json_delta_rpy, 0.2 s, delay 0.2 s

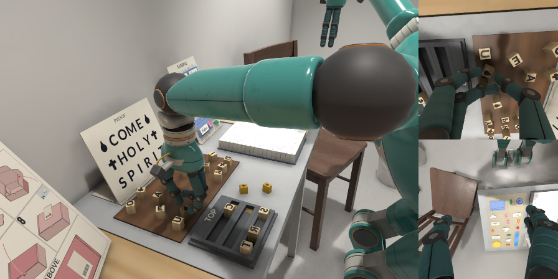R 327 -216 1043, 0 0 -100, 0 100 0, 126, tips 0 -75 146, 12 74 147, -12 74 147. L 481 447 821, 0 0 -100, 100 -8 0, 7, tips 0 20 146, 12 -20 146, -12 11 130. Base. Camera 195 842 1223, 43 -77 -47, -88 -47 -4

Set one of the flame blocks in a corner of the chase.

{"left": {"position": {"x": -0.1, "y": -0.1, "z": -0.9}}}
